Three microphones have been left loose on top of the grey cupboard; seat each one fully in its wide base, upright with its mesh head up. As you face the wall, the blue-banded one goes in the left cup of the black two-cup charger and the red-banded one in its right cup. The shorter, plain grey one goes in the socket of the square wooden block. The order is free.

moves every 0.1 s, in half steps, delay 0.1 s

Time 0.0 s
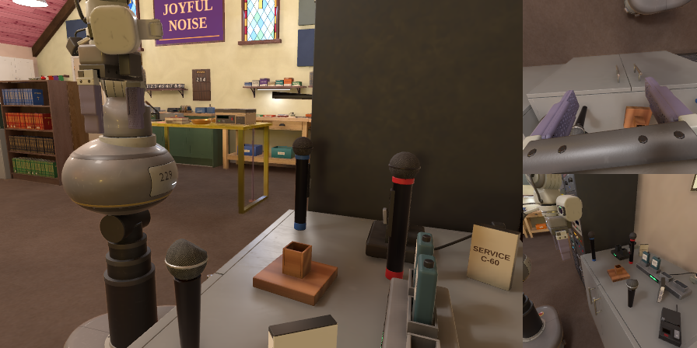C512 R439514400500600500529500596094e412413468

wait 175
R511508486497504497484
R524516470497510495500
R543530450490520490500
R557538433487528484500
R563544425482534481500
R566544422482538478500
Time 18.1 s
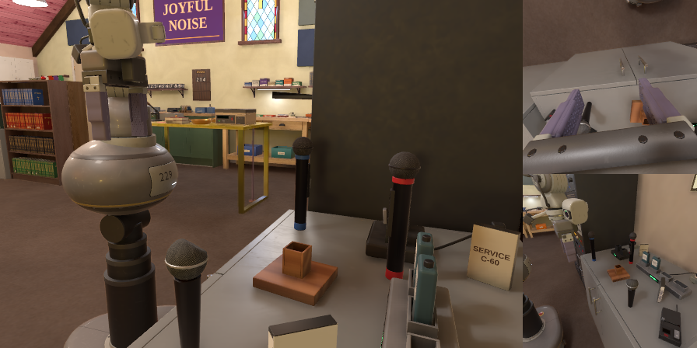C512 R444518394504600497536502593078e414416464

R564542423480540477500
R562540426479542475500
R558538428479542475500
R554536430478542477500
R555536429478542477500
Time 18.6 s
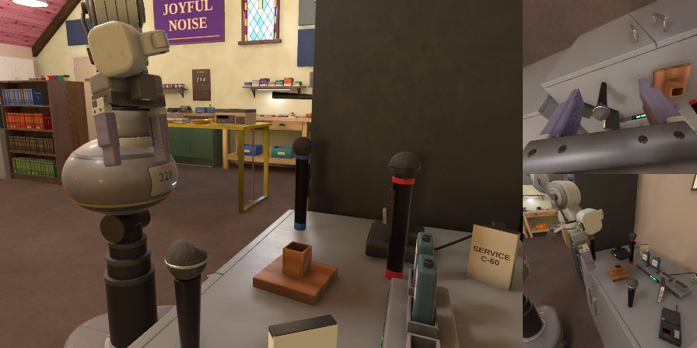C512 R456526380515597483559505581078e419424456

R555536429478542477500
R558538428480542477500
R559538424480542477500
R564540421480542477500
R564542418479540478500
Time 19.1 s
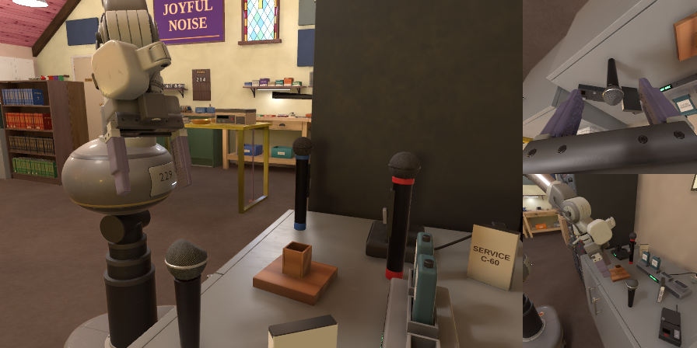C512 R466533367522591466579504561078e426432451

R559538427484532482500
R548532441486524486500
R530520463
R516510480
hold
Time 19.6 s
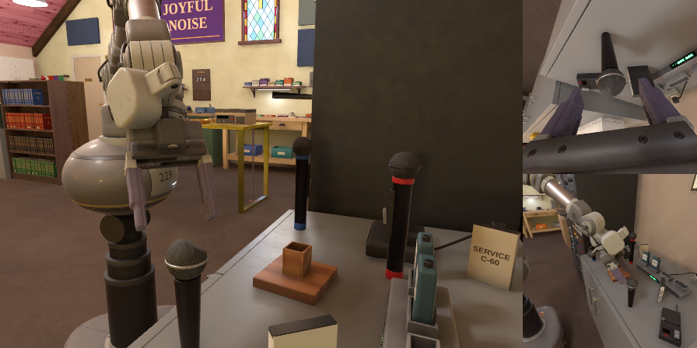C512 R476540354523585453590500544078e435444447

hold
hold
hold
hold
hold
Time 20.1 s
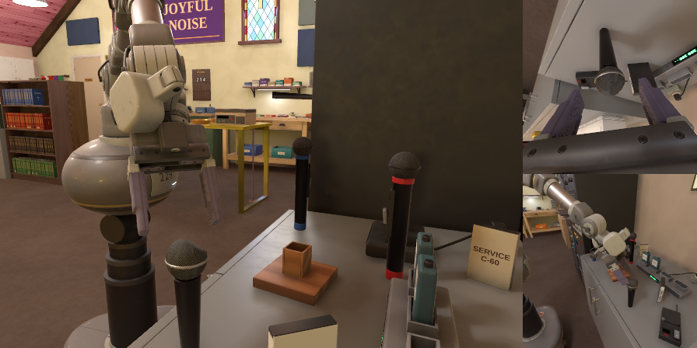C512 R477541353523584451590500543078e436446447

hold
hold
hold
hold
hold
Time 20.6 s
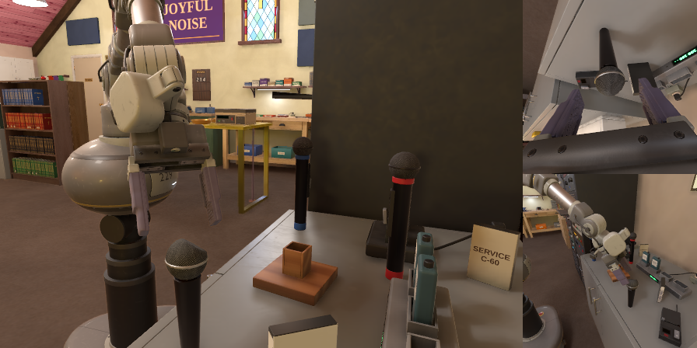C512 R477541353523584451590500543078e436445447

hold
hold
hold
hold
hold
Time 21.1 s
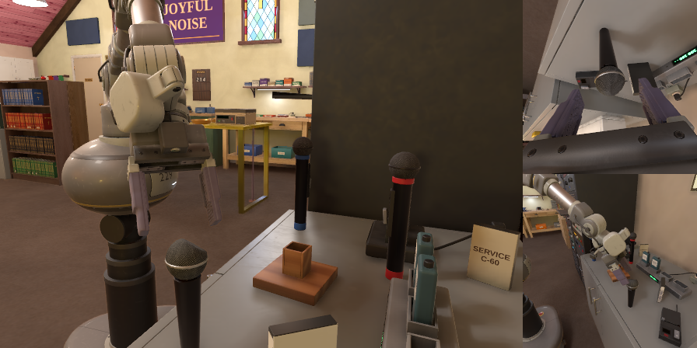C512 R477541353523584451590500543078e436445447

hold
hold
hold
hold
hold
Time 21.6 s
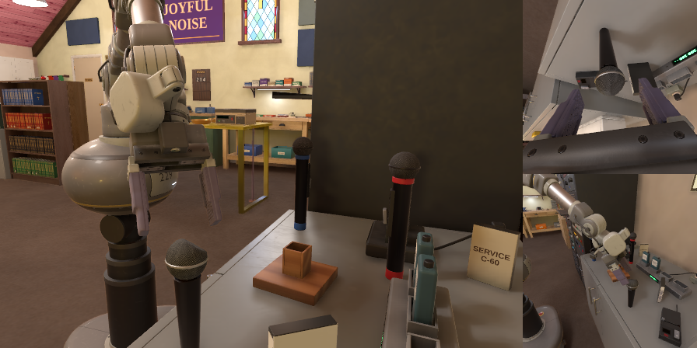C512 R477541353523584451590500543078e436445447

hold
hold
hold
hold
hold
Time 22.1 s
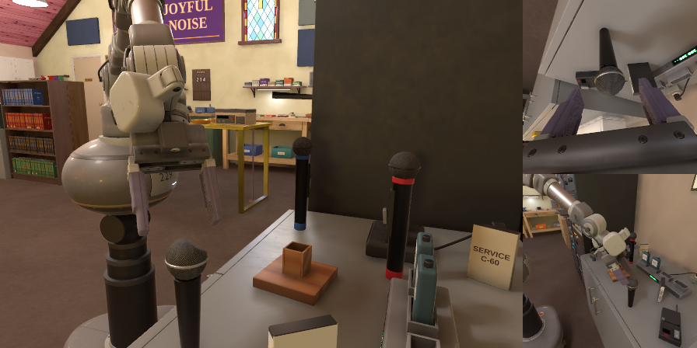C512 R477541353523584451590500543078e436445447

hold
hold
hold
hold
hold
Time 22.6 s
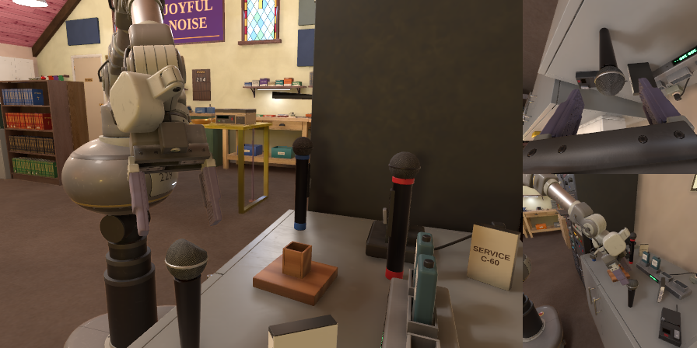C512 R477541353523584451590500543078e436445447

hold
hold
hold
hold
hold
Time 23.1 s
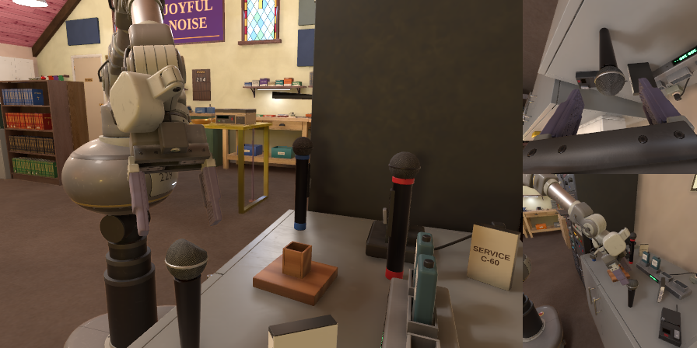C512 R477541353523584451590500543078e436445447

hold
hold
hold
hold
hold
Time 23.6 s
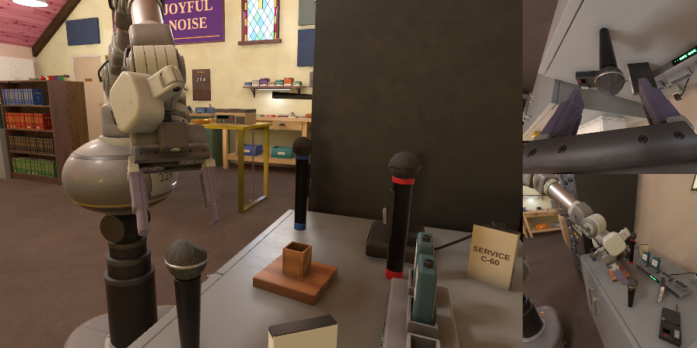C512 R477541353523584451590500543078e436445447

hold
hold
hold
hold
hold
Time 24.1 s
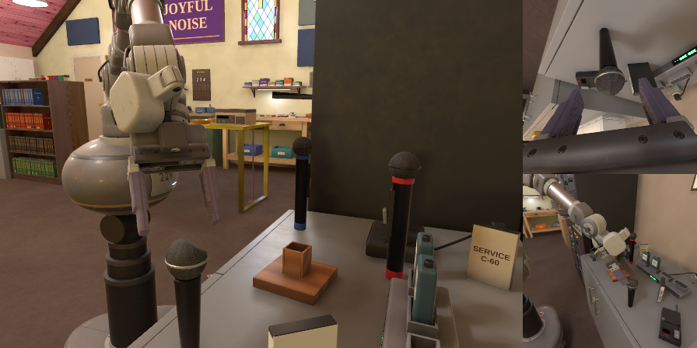C512 R477541353523584451590500543078e436445447

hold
R501502498
R505516491
R509534479
R518558465
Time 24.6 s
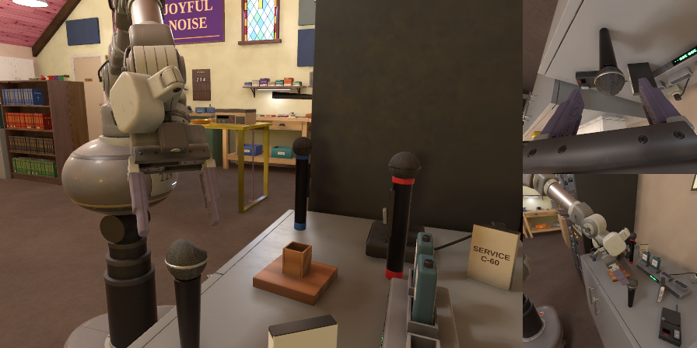C512 R477541352523584451590500543078e436446447

R521574455
R521570458
R516558467
R509534479
hold
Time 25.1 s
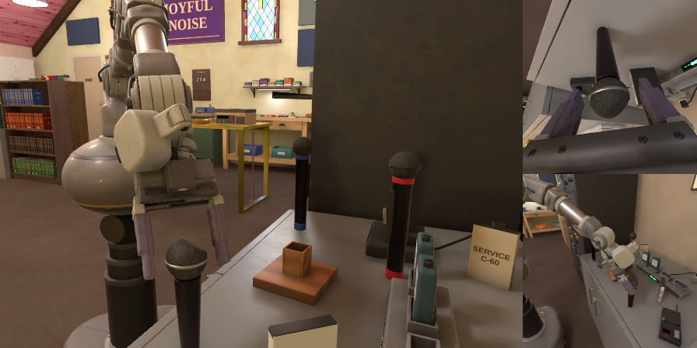C512 R480552345523584452590500543078e438461441

R502506494
R501502498500500500460
R500500500500500500460
R500500500500500500460
hold
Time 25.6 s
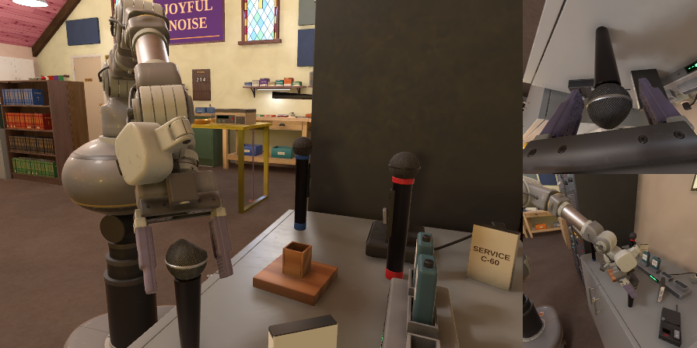C512 R481555344523584451590500543078e439464441

R500498500500500500460
R500498500500500500460
R500498500500500500490
R500498500500500500490
R500498500500500500490
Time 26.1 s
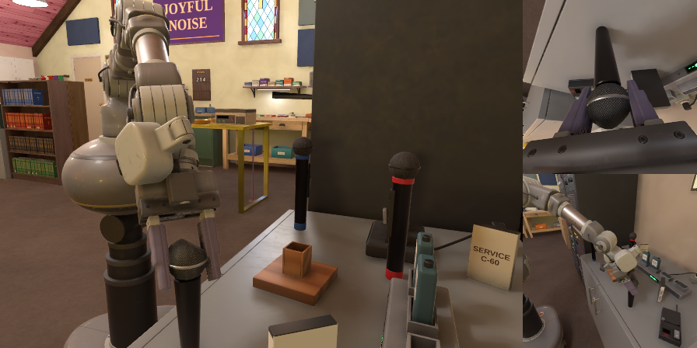C512 R481555344523584451590500543047e439464441

hold
hold
hold
hold
hold
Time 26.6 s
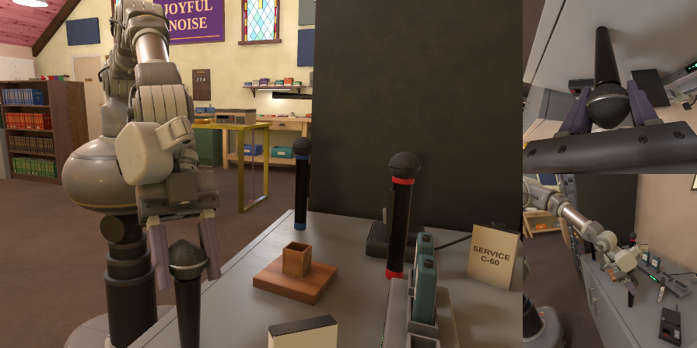C512 R481555344523584451590500543047e439464441

hold
R499498502
hold
hold
hold
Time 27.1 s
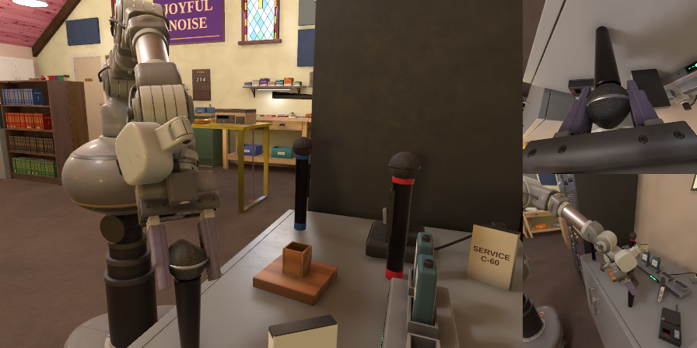C512 R481555344523584451590500543047e439464441

hold
hold
hold
hold
hold
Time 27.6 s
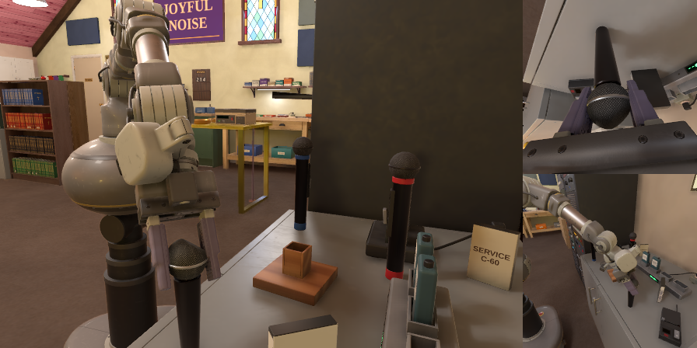C512 R481555344523584451590500543047e439464441

hold
hold
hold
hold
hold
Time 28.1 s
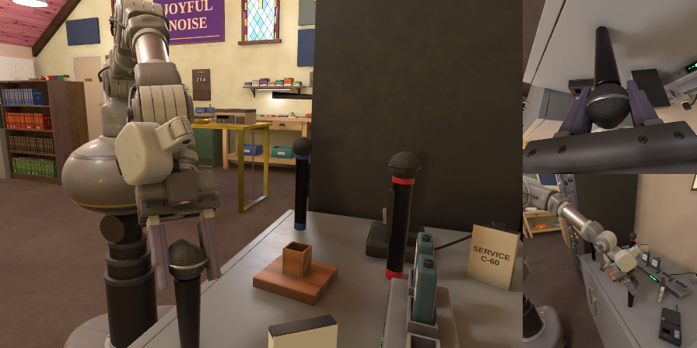C512 R481555344523584451590500543047e439464441

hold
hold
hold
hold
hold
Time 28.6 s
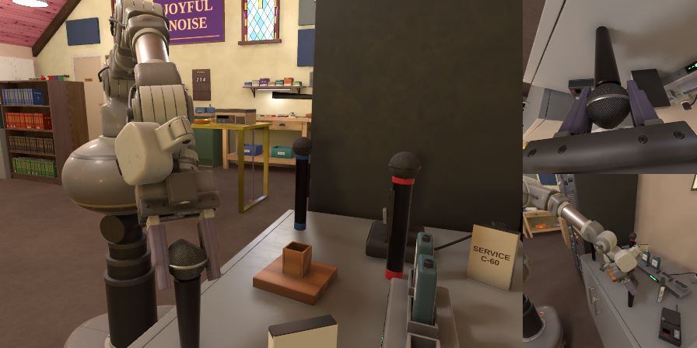C512 R481555344523584451590500543047e439464441

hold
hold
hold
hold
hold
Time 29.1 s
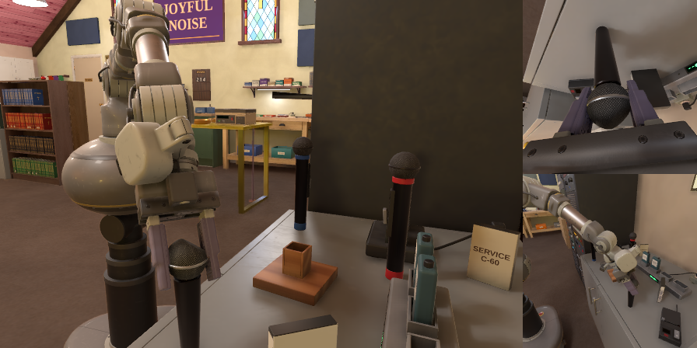C512 R481555344523584451590500543047e439464441

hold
R500494503
R500482503
R500464503
R505436507
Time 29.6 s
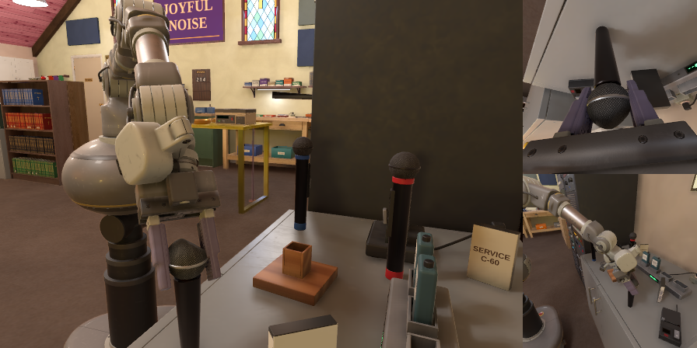C512 R481555344523584451590500543047e439464441

R512416514500498500500
R528398533500494500500
R545396556500492500500
R563410579500490500500
R577432598500488500500
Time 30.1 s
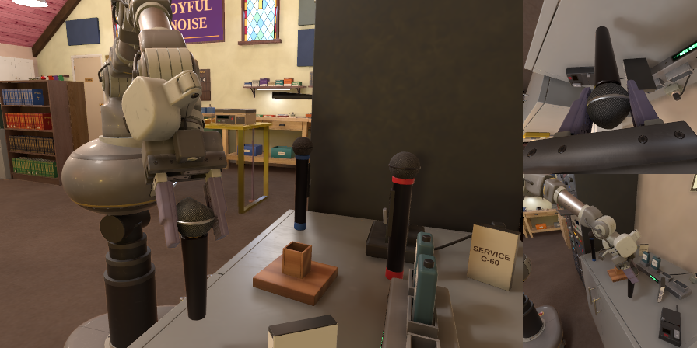C512 R484540347524584452589500545047e439453445

R587458609500486500500
R592478615500486500500
R594490616500486500500
R594494619500486500500
R594496616503486500500
